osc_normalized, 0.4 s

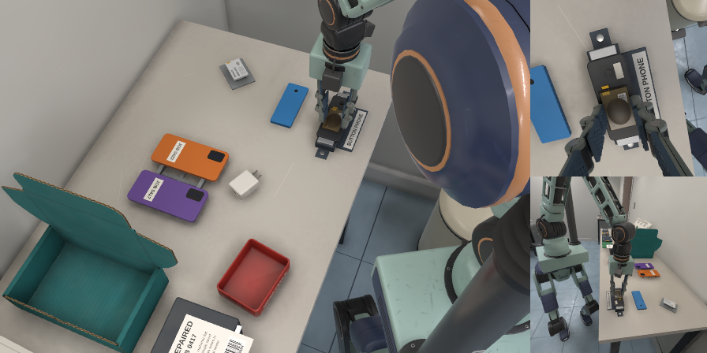R 438 161 46, 0 0 -100, -49 -87 0, 33. Base. Camera -219 337 917, 52 -2 -85, -12 -99 -5

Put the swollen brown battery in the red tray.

[-0.027, 0.016, 0.161, 0.000, 0.001, 0.028, 0.60, 0.000, 0.000, 0.000]
